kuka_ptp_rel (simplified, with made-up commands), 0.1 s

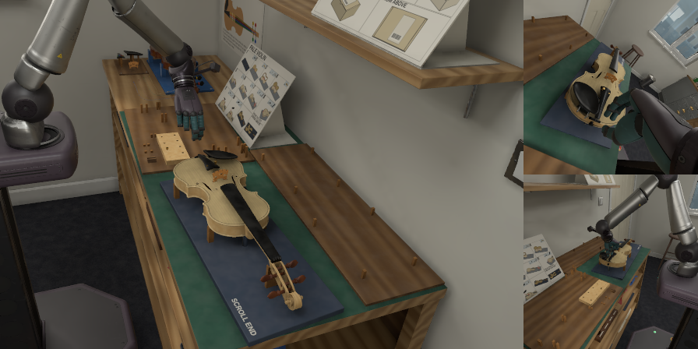R joints 5 30 24 105 128 -72 -41, 484 -20 168, 3 -3 -100, -5 -100 3, 15, tips 15 32 124, 24 62 125, 7 62 125, -10 40 66, -22 40 59. Torso joints 708. Base. Camera 150 -1195 775, 37 77 -52, 92 -39 8

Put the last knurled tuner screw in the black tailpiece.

PTP_REL {A1 -0.52, A2 -0.68, A3 0.61, A4 1.84, A5 -1.95, A6 1.76, A7 -0.70}
GRIP(15.4)
